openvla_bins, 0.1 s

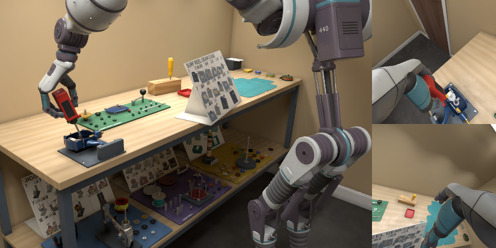R 164 -631 1653, -3 93 37, -43 -35 83, 119, tips 21 -14 152, 30 130 154, 6 130 155. L -407 -58 1184, 22 76 61, 76 -52 39, 36, tips 20 -29 153, 29 -85 154, 5 -86 154. Base. Camera 584, 3 -93 -37

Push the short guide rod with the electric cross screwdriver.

128 128 128 128 128 128 255 128 128 128 128 128 128 128 128 128 129 127 129 127 128 129 45 128 128 128 128 128 128 128 128 128 128 128 128
